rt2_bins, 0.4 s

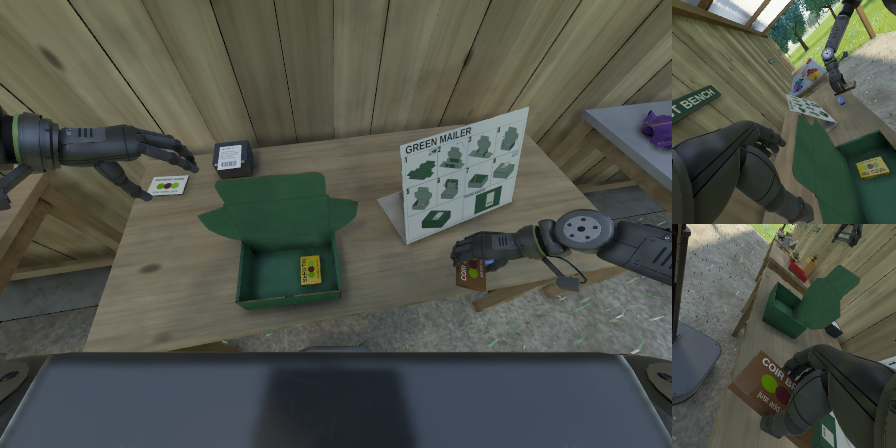R 328 -312 964, 0 0 -100, 27 96 0, 54, tips 13 8 104, 18 74 105, 3 74 105, -11 74 102, -23 71 92. L 378 268 1192, 15 -25 -96, -48 83 -29, 74, tips 13 4 104, 18 -83 106, 3 -83 105, -11 -83 102, -23 -82 89. Base. Head 0 58. Camera 120 1 1475, 53 0 -85, 0 -100 0

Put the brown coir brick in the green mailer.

0 128 128 128 128 128 128 131 128 128 128 128 128 128 128 128 128 128 128 128 128 128 128 128 128 128 128 128 128 20 128 128 128 128 128 128 128 128 128 128 128 128 128 128 128 117 213 111 128 128
